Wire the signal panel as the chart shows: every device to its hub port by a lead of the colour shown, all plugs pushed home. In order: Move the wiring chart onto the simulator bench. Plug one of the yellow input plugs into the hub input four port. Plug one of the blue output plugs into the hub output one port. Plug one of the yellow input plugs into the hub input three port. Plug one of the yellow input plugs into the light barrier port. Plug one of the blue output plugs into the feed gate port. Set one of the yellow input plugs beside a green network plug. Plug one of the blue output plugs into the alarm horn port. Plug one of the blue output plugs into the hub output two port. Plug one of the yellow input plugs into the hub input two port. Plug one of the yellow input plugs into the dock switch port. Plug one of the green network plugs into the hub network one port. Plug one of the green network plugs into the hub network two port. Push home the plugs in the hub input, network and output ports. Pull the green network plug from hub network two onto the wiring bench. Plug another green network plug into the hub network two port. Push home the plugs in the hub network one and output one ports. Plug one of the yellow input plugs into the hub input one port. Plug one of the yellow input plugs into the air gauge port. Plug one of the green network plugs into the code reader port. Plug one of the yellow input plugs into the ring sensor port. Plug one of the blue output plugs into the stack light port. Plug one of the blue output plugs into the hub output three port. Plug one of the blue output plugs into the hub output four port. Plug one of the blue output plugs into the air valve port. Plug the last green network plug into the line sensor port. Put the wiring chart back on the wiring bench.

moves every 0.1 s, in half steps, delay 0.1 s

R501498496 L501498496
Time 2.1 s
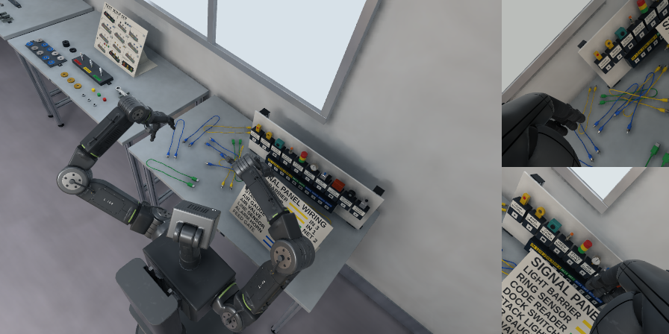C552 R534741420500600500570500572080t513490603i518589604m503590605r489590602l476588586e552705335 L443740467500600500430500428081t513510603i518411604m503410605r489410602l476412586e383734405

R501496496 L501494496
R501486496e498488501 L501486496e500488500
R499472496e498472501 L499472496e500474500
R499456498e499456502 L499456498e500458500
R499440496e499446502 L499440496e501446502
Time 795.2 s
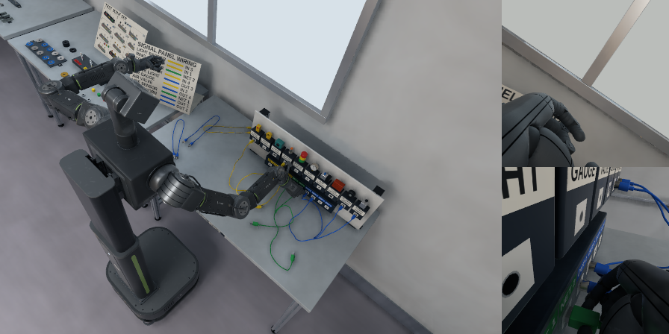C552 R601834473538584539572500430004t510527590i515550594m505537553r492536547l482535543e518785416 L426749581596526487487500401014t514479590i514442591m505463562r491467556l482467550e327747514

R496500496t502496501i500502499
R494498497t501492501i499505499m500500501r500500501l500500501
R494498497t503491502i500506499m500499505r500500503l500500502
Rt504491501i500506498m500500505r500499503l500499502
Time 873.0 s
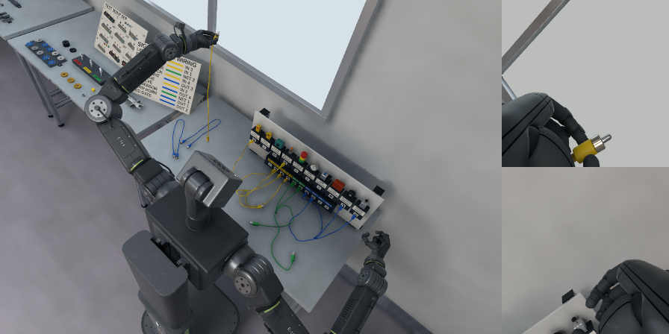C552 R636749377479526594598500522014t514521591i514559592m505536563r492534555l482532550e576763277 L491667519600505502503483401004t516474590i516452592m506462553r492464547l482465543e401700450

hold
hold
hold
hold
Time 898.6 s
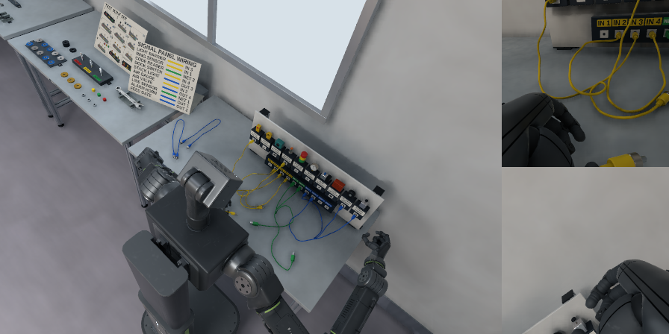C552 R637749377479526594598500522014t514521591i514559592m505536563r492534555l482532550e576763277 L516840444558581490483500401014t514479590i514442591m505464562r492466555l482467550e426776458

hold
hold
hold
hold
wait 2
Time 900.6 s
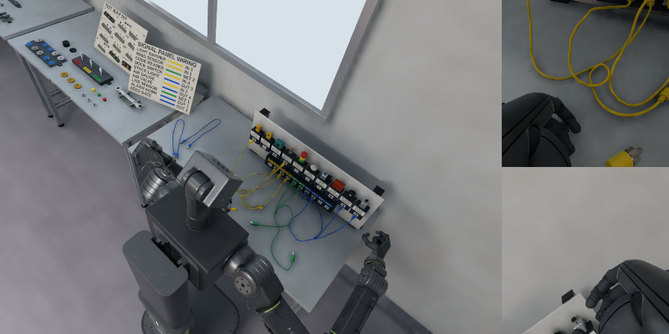C552 R637749377479526594598500522014t514521591i514559592m505536563r492534555l482532550e576763277 L517839445553575461485463408032t512491591i513430591m505463562r492466555l482467550e425767464

hold
hold
hold
hold
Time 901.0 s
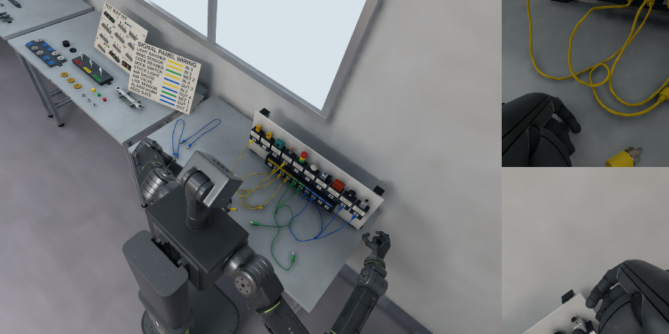C552 R637749377479526594598500522014t514521591i514559592m505536563r492534555l482532550e576763277 L517839445553575461485463409032t512491591i513430591m505463562r492466555l482467550e425767464

hold
hold
hold
L499500501497500500500i500499501
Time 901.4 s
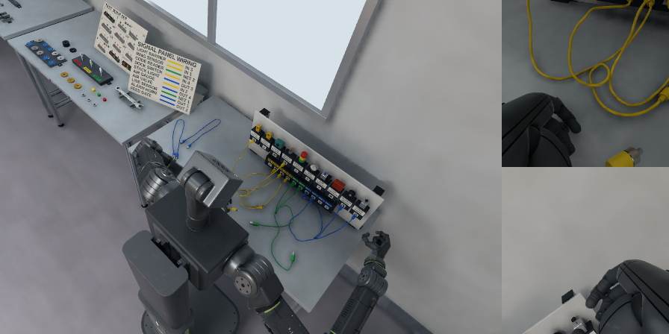C552 R637749377479526594598500522014t514521591i514559592m505536563r492534555l482532550e576763277 L517839445553575461485463408032t512491591i513430591m505463562r492466555l482467550e425767464

L501500504490500501500t500506506i499494507
L505498509480500502500t501509511i500489513
L506498513474500504500t499513512i500487511
L508498515471500504500t502510507
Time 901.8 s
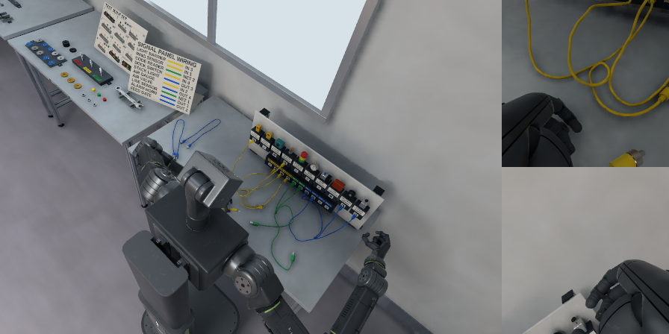C552 R637749377479526594598500522014t514521591i514559592m505536563r492534555l482532550e576763277 L517839446552574458485459410040t513496597i512423600m505463562r492466555l482467550e426766464

L507496510479500503500t501506502
L504500507486500502500t500502500i500496499
hold
Li499494498
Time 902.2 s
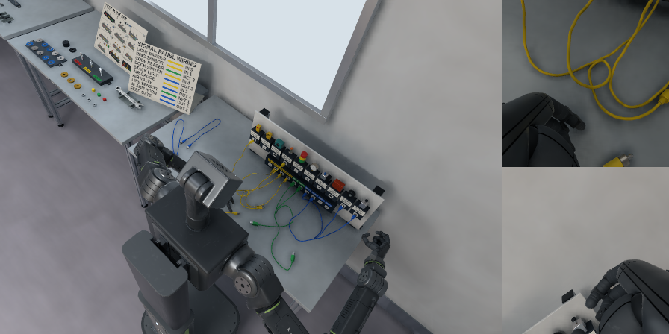C552 R636749377479526594598500522014t514521591i514559592m505536563r492534555l482532550e576763277 L518839447551569449486448416053t513506604i513419606m505463562r492466555l482467550e427764466

Li499493498
hold
Li499492498
Li500492497
hold
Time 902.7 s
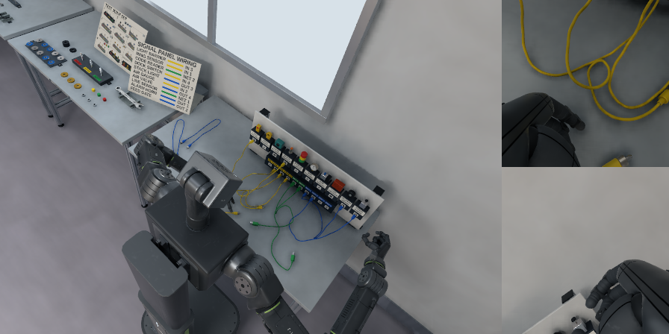C552 R637749377479526594598500522014t514521591i514559592m505536563r492534555l482532550e576763277 L518838447551569448486447416053t512506604i513418606m505463562r492466555l482467550e427763466

hold
L497502500i499494498
Li499496499
L496502498501500499500t500497500i499500501
L493502493513496499500t500494497i499508494
L488502484527494497500t500490493i499513487
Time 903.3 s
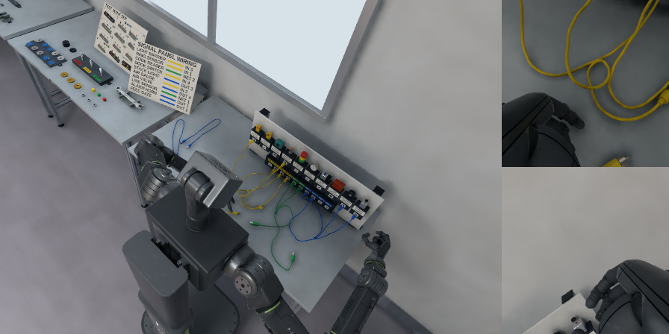C552 R637749377479526594598500522014t514521591i514559592m505536563r492534555l482532550e576763277 L518838447551569448486447416053t512506604i513418605m505463562r492466555l482467550e427763466

L487500477538490495500t500488487i500511487
L484496474543488494500t500489489i501508492
L486496472546488494500t501490493i502509498e503542476
L486496472546488494500t501491497i501509499e508544476
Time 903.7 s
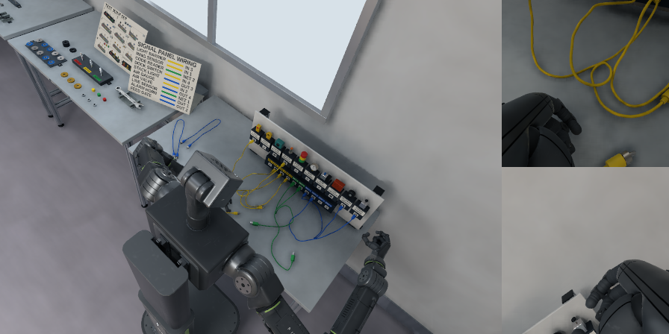C552 R637749377479526594598500522014t514521591i514559592m505536563r492534555l482532550e576763277 L517839445554575462489461408031t513491593i513432592m505463562r492466555l482467550e426768463

L487496474547488495500i501505500
L487496474546488494500i500503500
L488498475541490495500i500502500e506554462
L490498480533492497500e502548460
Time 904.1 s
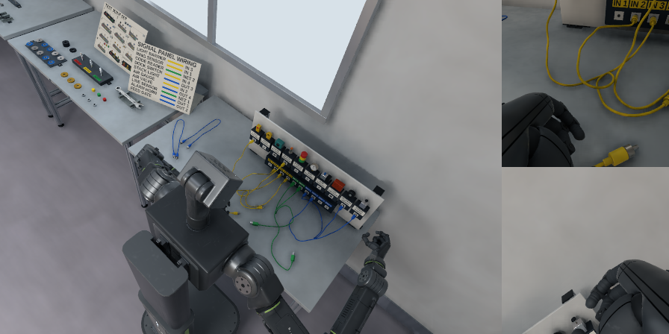C552 R637749377479526594598500522014t514521591i514559592m505536563r492534555l482532550e576763277 L515839442557581484493485401018t514483591i514440592m505463562r492466555l482467550e427774460

L492500485521494497500t500497500e497536467
L495502494t500498499i501503499l500500499e494524476
L497504497t500499500i500500499e492516483
Lt500498499i500503499e491512484
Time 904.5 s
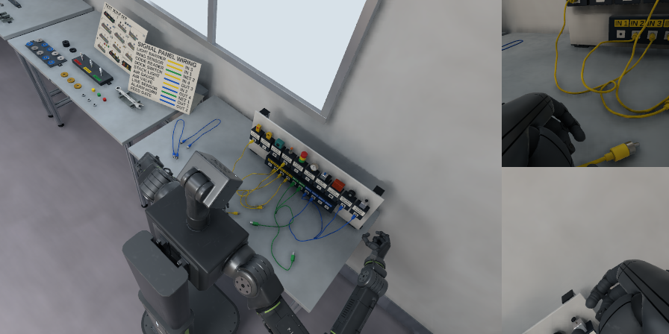C552 R637749377479526594598500522014t514521591i514559592m505536563r492534555l482532550e576763277 L514839440559581497497499400015t514480590i514442591m505463562r492466555l482467550e427780455

L497504500t500499501i499499501
L497504500i500499501l501500501e489510485
L497506500e491510484
Le491512484
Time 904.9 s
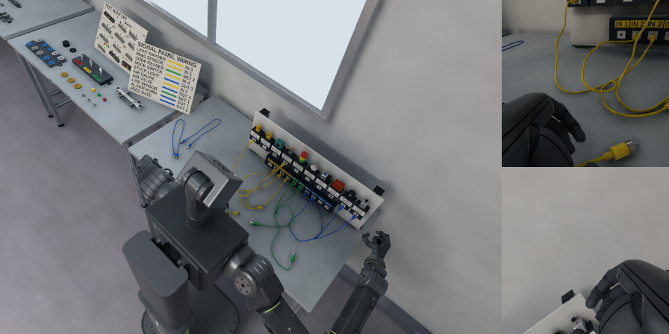C552 R637749377479526594598500522014t514521591i514559592m505536563r492534555l482532550e576763277 L514840440559581498497500400014t514479591i514443592m505463562r492466555l482467550e425782453

L497504500
hold
hold
hold
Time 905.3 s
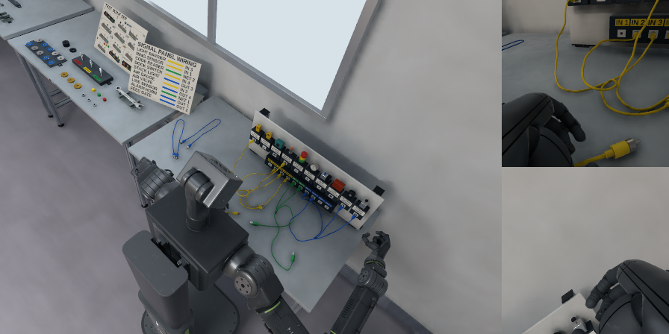C552 R637749377479526594598500522014t514521591i514559592m505536563r492534555l482532550e576763277 L514840440559581498497500400014t514479591i514442592m505463562r492466556l483467550e424783451

L522502504504502502500e509516486
L545506508508506500500e520532474
L559514509508508500500e526542466
L553522508508508500500
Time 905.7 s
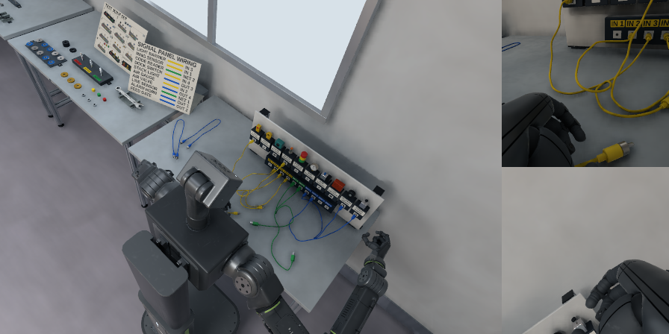C552 R637749377479526594598500522014t514521591i514559592m505536563r492534555l482532550e576763277 L518841441559581499495502400014t514479591i514442592m505463562r492466556l483467550e425785449

L539528505
L523532501
L511528501
L504524502501500499500
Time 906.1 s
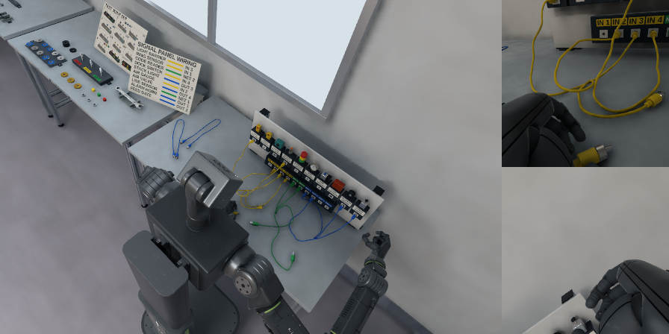C552 R637749377479526594598500522014t514521591i514559592m505536563r492534555l482532550e576763277 L524845442558581499493505400014t514479591i514442592m505463562r492466556l483467550e429790445

hold
L500508500
hold
Lt499498500i500503500
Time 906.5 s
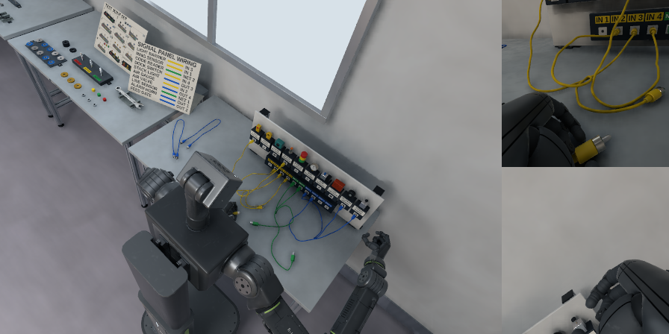C552 R636749377479526594598500522014t514521591i514559592m505536563r492534555l482532550e576763277 L525847442559581500492505400013t515479590i514442592m505463562r492466556l483467550e430791444

Lt500496501i501505500
Li501505500
Li500505500
Lt499498500i500505500
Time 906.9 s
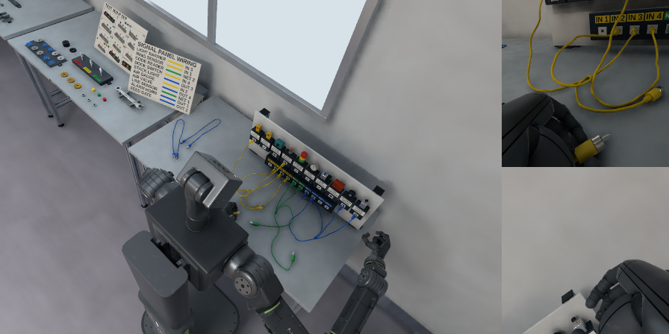C552 R637749377479526594598500522014t514521591i514559592m505536563r492534555l482532550e576763277 L525847442559581500492505400008t516476590i515447592m505464562r492466556l483467550e430791444

Li500505500
Lt499497500i501505500
Lt499500500i501502499
Lt499496498i501505497m500500499r500500498l500500498
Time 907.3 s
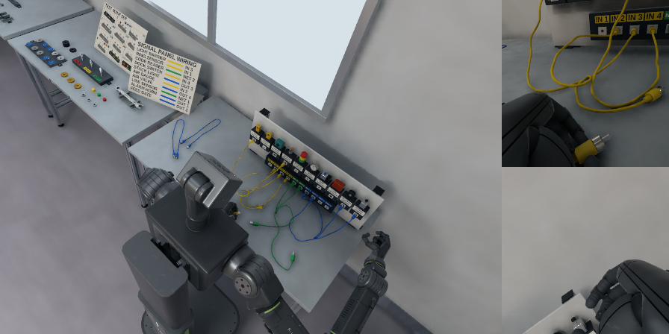C552 R637749377479526594598500522014t514521591i514559592m505536563r492534555l482532550e576763277 L525847442558581500493505400004t516474590i515451593m505464562r492466556l483467550e430791444

Lt499492496i501508494m500500497
Lt500491496i502509495r500500497l500500498
Lt500490496i502509496m500500497l500500498
Lm500500497r500500498
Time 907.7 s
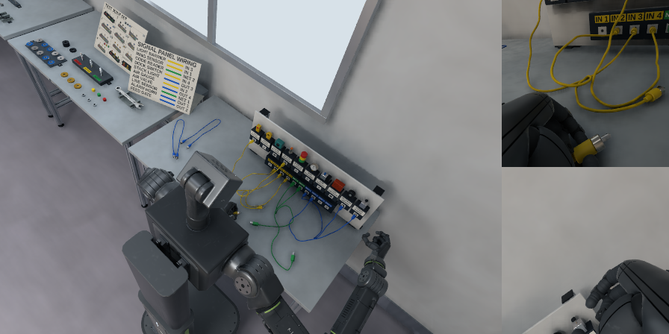C552 R637749377479526594598500522014t514521591i514559592m505536563r492534555l482532550e576763277 L525847442558581500492505400003t516473589i517453591m505463559r492466553l482467548e430791444

Lr500500498l500500498
Li500510495m500500497r500500498
hold
Lm500500498r500500498l500499498
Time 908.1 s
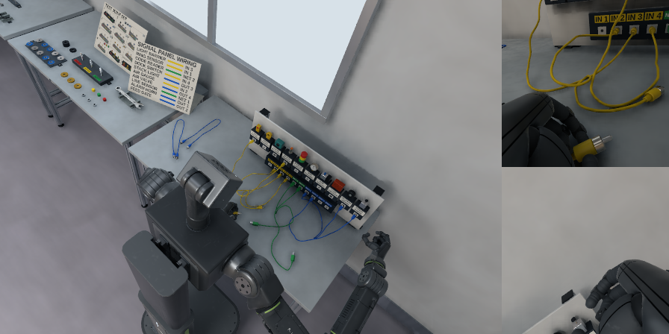C552 R637749377479526594598500522014t514521591i514559592m505536563r492534555l482532550e576763277 L525847442559581500492505400002t515473589i516453592m505463556r492467551l482467546e430791444

Li502510494m500500498r500500498
hold
L497500500m500499498r500499498l500499498
L498486504
L502468509
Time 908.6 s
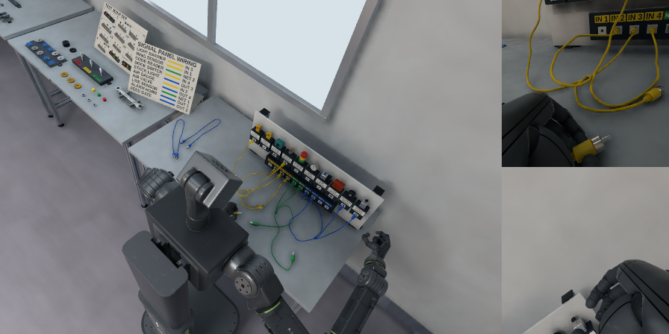C552 R637749377479526594598500522014t514521591i514559592m505536563r492534555l482532550e576763277 L525847442559581500492505400003t515473589i515453592m505463553r492466548l482465544e430791444

L513436529t500492497i501508495r499499499
L522410548499498499500t500495498i501505497e505468541
L521392568489490499500t500496499i501505498r500499500e509458551
L516384580482480500500r500499500e509452554
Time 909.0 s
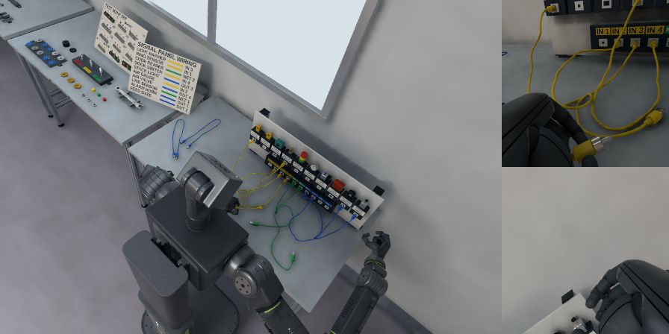C552 R637749377479526594598500522014t514521591i514559592m505536563r492534555l482532550e576763277 L527838446559581500493505400003t515473590i515452592m505462552r491465547l482465543e430789447

L506392578476474500500m500500501e506454548
L502400571475474499500t501494497i501507496e508456544
L503410560475476499500t501492497e523420573
L503418551477478499500t502491496i502508495e540374601
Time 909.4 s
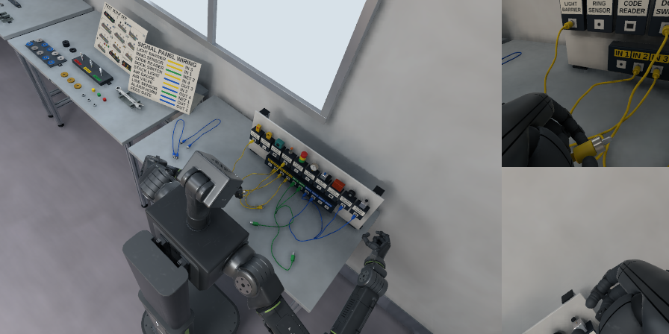C552 R637749377479526594598500522014t514521591i514559592m505536563r492534555l482532550e576763277 L529822458559581498506493400004t514474590i515453592m505462553r492464547l482465543e431782455

L503426545480478499500t502490496i502509495m500500499e547356603
L502432544482478500500i502510495e541366581
L504430540480476499500t501490496e533388557
L515418543476474497500e533398543
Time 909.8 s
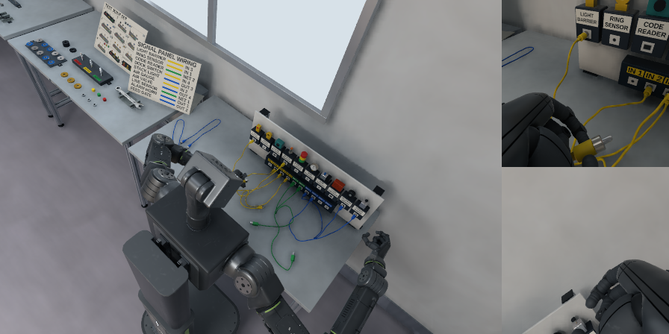C552 R637749377479526594598500522014t514521591i514559592m505536563r492534555l482532550e576763277 L530811465560580496517482403003t515473590i517453592m505462552r492464547l482465543e437765468

L531410550473470494500i500510494e541404536
L553420565469466493500e552418528
L570442577468462491500e560446519
L578476586467462490500e565476509
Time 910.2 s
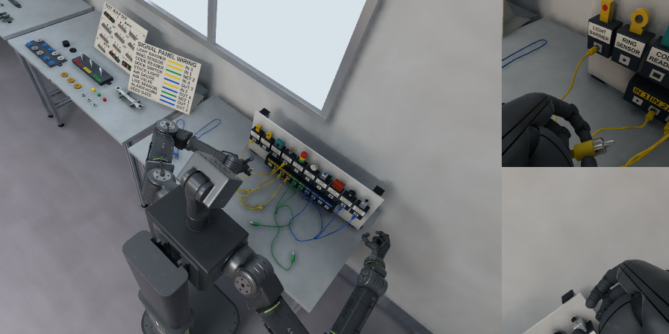C552 R636749377479526594598500522014t514521591i514559592m505536563r492534555l482532550e576763277 L535799472563577494531468410002t514473590i519453592m505462552r492464547l482465543e443750474

L576508585468462486500e565504500
L564546574468462483500t504490495e557524494
L550580558470460481500e549552485
L536612543471460480500
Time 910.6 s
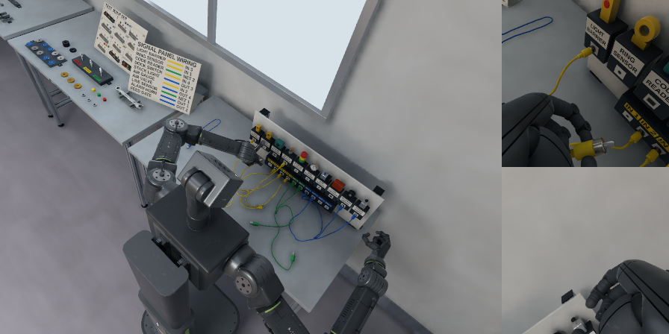C552 R637749377479526594598500522014t514521591i514559592m505536563r492534555l482532550e576763277 L547800485569572494545451425002t514473590i519453592m505462552r492464547l482465543e452748475

L525632531471460480500
L520642528473460479500
L519640526476462479500e531600453
L523618531482472484500e536586454
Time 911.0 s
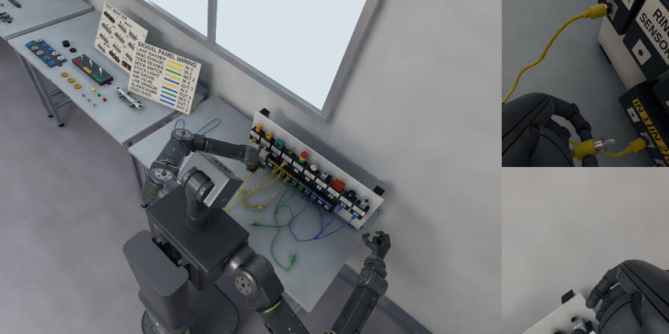C552 R637749377479526594598500522014t514521591i514559592m505536563r492534555l482532550e576763277 L553819490577564499552436444002t515473590i520453592m505462552r492464547l482465543e458758472

L525592534489482488500
L531562540
L532544541t501490496i498510494
L529530538
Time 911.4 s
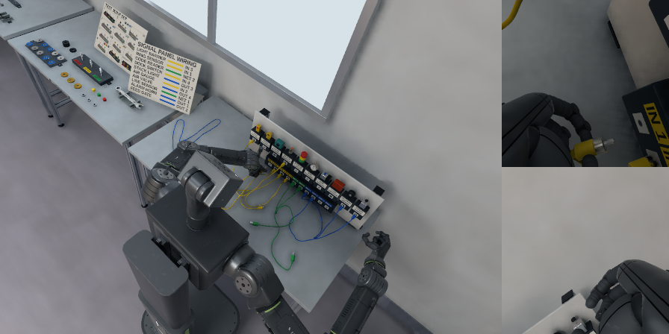C552 R637749377479526594598500522014t514521591i514559592m505536563r492534555l482532550e576763277 L558832496581559502553429454002t515473590i519453592m505462552r492464547l482465543e464769466

L523520531
L513512520
hold
Lt501493498i500508496
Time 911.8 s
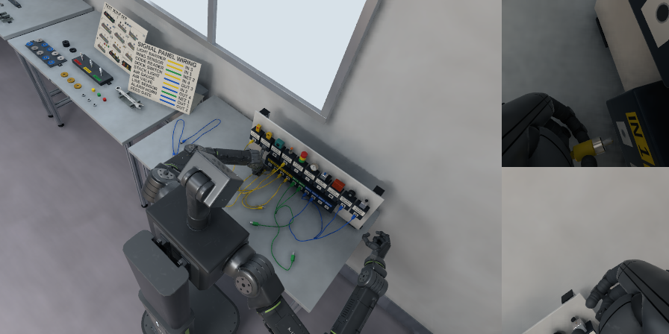C552 R637749377479526594598500522014t514521591i514559592m505536563r492534555l482532550e576763277 L562835501581559503553429454002t514473590i517453592m505462552r492464547l482465543e472770463

Lt501495499i500506497
hold
Lm500500501
hold
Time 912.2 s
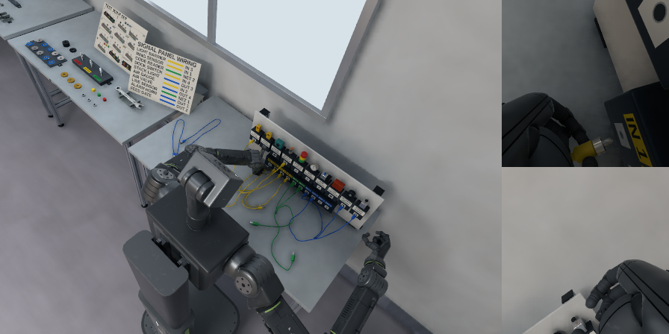C552 R637749377479526594598500522014t514521591i514559592m505536563r492534555l482532550e575763277 L562835501581559503553429454003t514474591i516453592m505462552r492464547l482465543e473770463

hold
L500502503499496501500
L503502506
L505502509497496503500
L507500510
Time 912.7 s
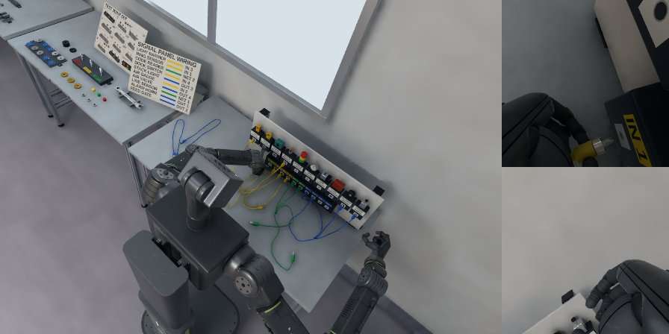C552 R637749377479526594598500522014t514521591i514559592m505536563r492534555l482532550e576763277 L562836501581559504554429455004t514474591i516453592m505462553r492464547l482465543e474770462

L509500510
L507498510500498500500
L504498507
hold
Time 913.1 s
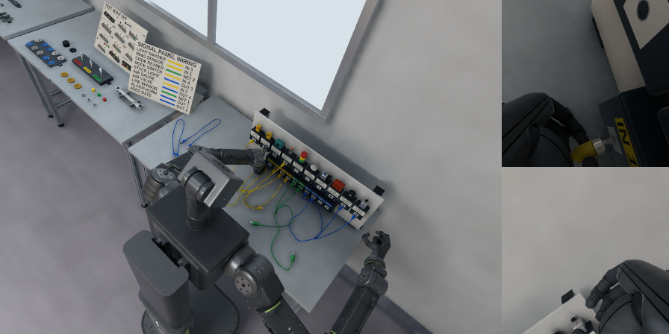C552 R637749377479526594598500522014t514521591i514559592m505536563r492534555l482532550e576763277 L564836503580560504555429456004t514474591i516453592m505462553r492464547l482465543e477770461

hold
hold
Lt502492497i501508496
Lt502491496i501508495
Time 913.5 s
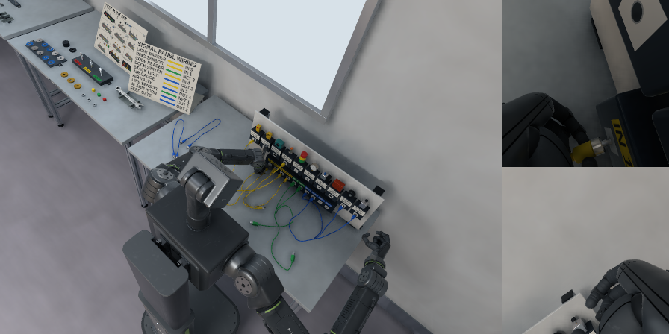C552 R637749377479526594598500522014t514521591i514559592m505536563r492534555l482532550e576763277 L564836503580560504555429456003t513474591i516453592m505462553r492464547l482465543e477770461

Lt502490495i501510494
L499494501t502489495i501511494
L496488501t502489495i501511494m500500499
L496484504
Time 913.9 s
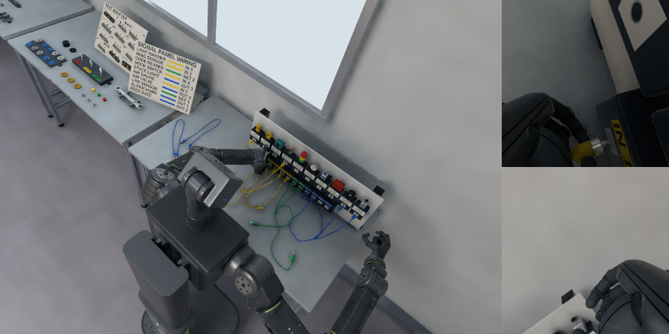C552 R637749377479526594598500522014t514521591i514559592m505536563r492534555l482532550e576763277 L564836503580560504555429456003t513473590i517453592m505462553r492464547l482465543e477770461

L496482504
L497482503
L497484503
hold
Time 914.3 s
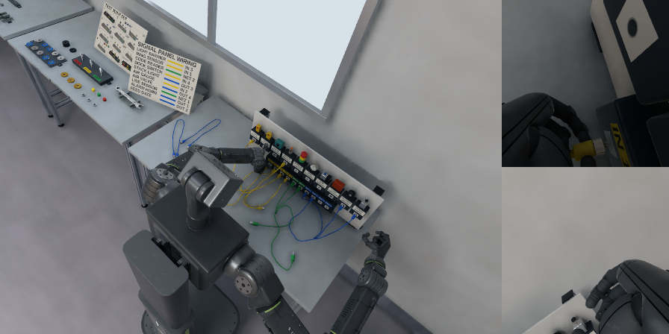C552 R637749377479526594598500522014t514521591i514559592m505536563r492534555l482532550e576763277 L564834504580560504556429456002t513472590i518452593m505462552r492464547l482465543e476769462

hold
hold
hold
L501490499497494503500t503485493i501516489
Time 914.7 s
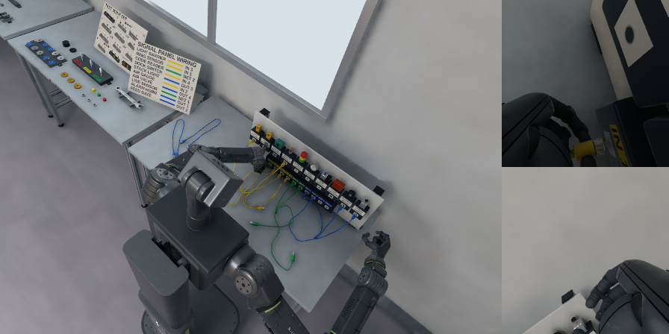C552 R637749377479526594598500522014t514521591i514559592m505536563r492534555l482532550e575763277 L564834504580560504556429457002t513472590i517452593m505462552r492464547l482465543e476769462

L503490497494488505500t503485492i501517488
L504490499494488505500t503484492r500499500
L506492503
L507492505
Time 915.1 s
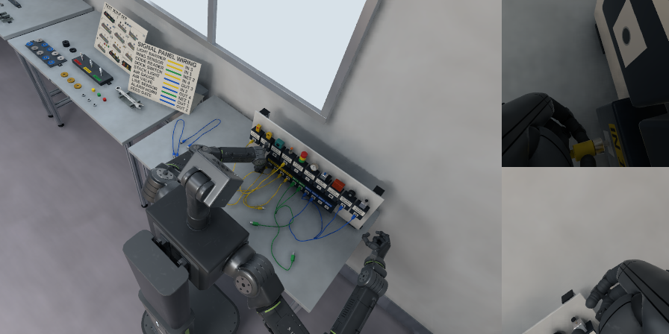C552 R637749377479526594598500522014t514521591i514559592m505536563r492534555l482532550e575763277 L564833504578562506559430461002t513471590i516452593m505462552r492464547l482465543e478768462

L507492507
L508492509
L509492510
L511492512
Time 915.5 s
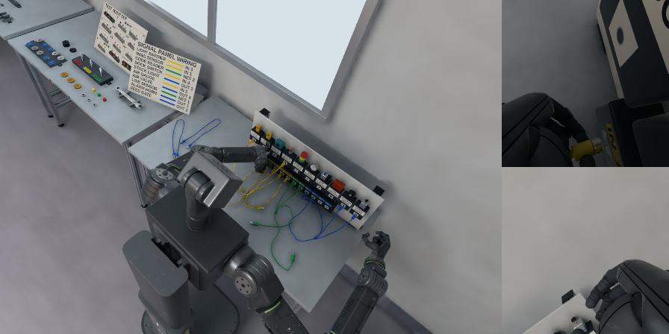C552 R636749377479526594598500522014t514521591i514559592m505536563r492534555l482532550e576763277 L564833504577563507560430462001t513471590i516452593m505462552r492464547l482465543e480768461

L512492513
hold
hold
hold
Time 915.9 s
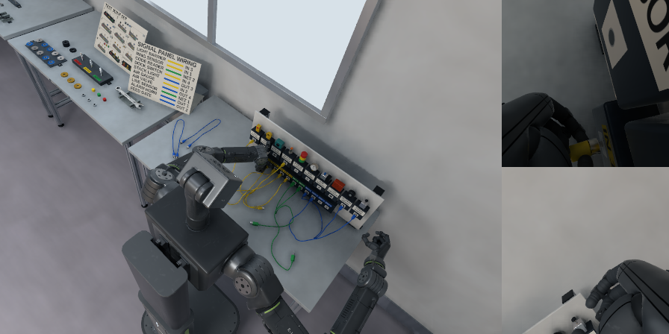C552 R636749377479526594598500522014t514521591i514559592m505536563r492534555l482532550e576763277 L565833505577563507561430462001t511470590i516451593m505462552r492464547l482465543e482768460

hold
hold
L505492506
L503492503
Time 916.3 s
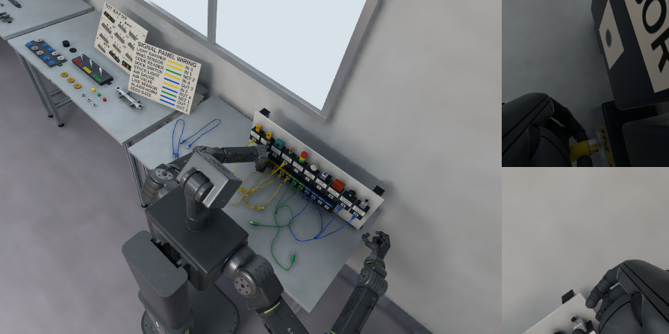C552 R636749377479526594598500522014t514521591i514559592m505536563r492534555l482532550e576763277 L565833505577563507560430462001t510470589i516451593m505462552r492463547l482465543e482768460

L501492501
L500492500
hold
hold
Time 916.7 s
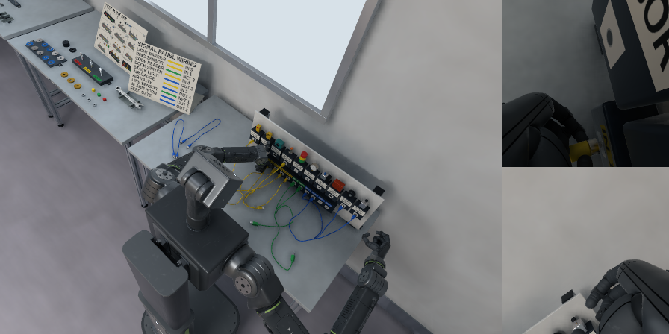C552 R637749377479526594598500522014t514521591i514559592m505536563r492534555l482532550e576763277 L565833505577563507560430462001t511470589i516451593m505462552r492463547l482465543e481768461

hold
hold
L503492503t506484491i504521486
L504492507t506482489i505523483
L507492507t506481488
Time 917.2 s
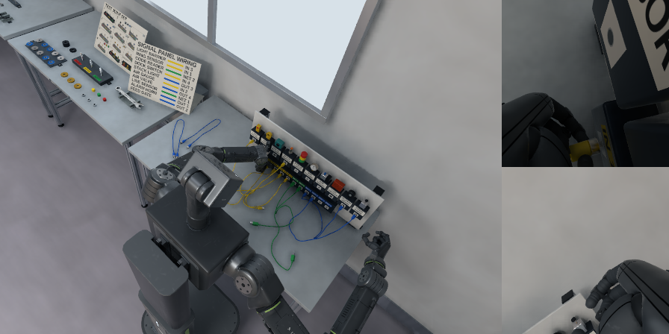C552 R637749377479526594598500522014t514521591i514559592m505536563r492534555l482532550e576763277 L565833505577563507560430462001t511470590i515451594m505462552r492463547l482465543e481768461

L508490509
L511490512
L513490515
hold
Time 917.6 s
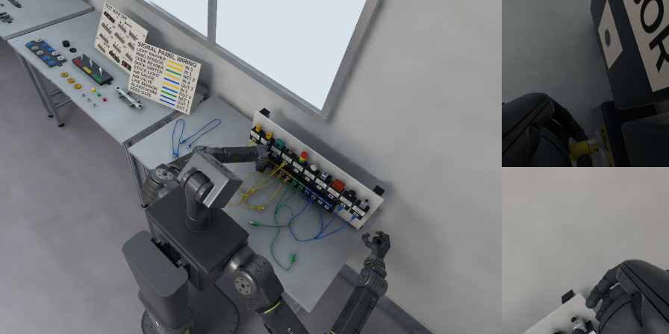C552 R636749377479526594598500522014t514521591i514559592m505536563r492534555l482532550e576763277 L565833505577563507560430462000t511469589i515451593m505462552r492463547l482465543e482768460

hold
hold
hold
hold
